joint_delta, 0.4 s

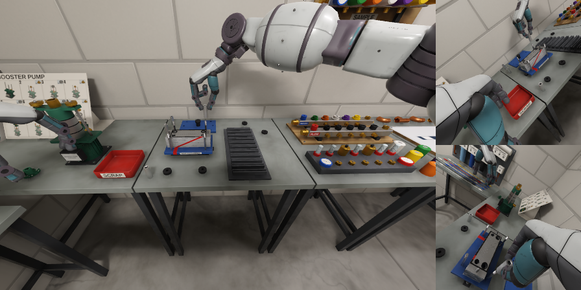R joints 143 27 -97 77 127 -65 -43, 821 36 1005, 0 0 -100, 3 100 0, 3, tips 21 41 153, 24 73 155, 9 55 79. L joints 131 97 -72 133 92 -72 22, 532 402 999, 1 0 -100, -96 29 -1, 83, tips 21 -6 153, 30 -110 154, 5 -110 155. Torso joints 267. Base. Head -1 37. Camera 268 -2 1229, 79 -2 -61, -2 -100 0

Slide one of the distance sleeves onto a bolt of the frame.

R478513504515506533486497t501509498i502490497m500500500 L497502497501498504499501t500500500i500500500m500500500 T503 B500500500 E500500
